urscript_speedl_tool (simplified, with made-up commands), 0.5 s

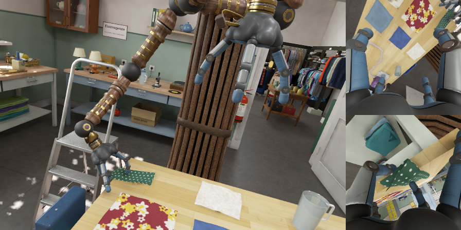R -149 676 894, 68 73 -9, 73 -68 2, 59, tips 0 -39 179, 146 0 158, 0 40 179, -146 0 157. L 194 96 558, 0 100 0, -95 0 32, 195, tips 0 110 179, 110 0 179, 0 -110 179, -110 0 179. Camera 1524, 6 34 94, 99 -17 0

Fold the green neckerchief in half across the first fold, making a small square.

right: speedl(in_tool([-0.003, 0.000, -0.015, 0.06, 0.03, 0.04]), a=5)
right: rq_move(201)
right: set_thumb([0.000, 0.016, 0.000])
right: set_index([0.000, 0.000, 0.000])
right: set_middle([0.000, -0.014, 0.000])
right: set_ring([0.000, 0.000, 0.000])
left: speedl(in_tool([0.000, 0.000, 0.000, 0.00, 0.00, 0.00]), a=5)
left: rq_move(0)
left: set_thumb([0.000, 0.000, 0.000])
left: set_index([0.000, 0.000, 0.000])
left: set_middle([0.000, 0.000, 0.000])
left: set_ring([0.000, 0.000, 0.000])
